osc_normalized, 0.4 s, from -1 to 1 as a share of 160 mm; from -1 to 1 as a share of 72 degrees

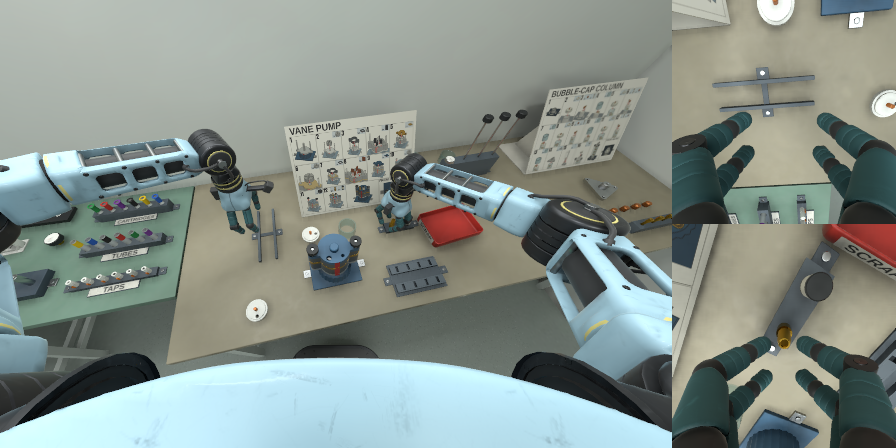R 524 -177 841, 0 0 -100, -74 -67 0, 22, tips 18 -19 131, 19 19 131, -19 19 131, -19 -20 131. L 472 237 941, 0 0 -100, -99 -12 0, 59, tips 18 38 131, 19 -37 131, -19 -38 131, -19 38 131. Base. Head 0 57. Camera 124 0 1447, 54 0 -84, 0 -100 0

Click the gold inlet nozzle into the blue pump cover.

[0.000, 0.003, -0.053, 0.000, 0.000, 0.000, 0.60, 0.000, 0.000, 0.000, 0.000, 0.000, 0.000, 0.000, 0.000, 0.000, 0.000, 0.000, 0.000, 0.000, 0.000, 0.000, 0.000, 0.000, 0.000, -0.07, 0.000, 0.000, 0.000, 0.000, 0.000, 0.000, 0.000, 0.000, 0.000, 0.000, 0.000, 0.000, 0.000, 0.000, 0.000, 0.000, 0.000]
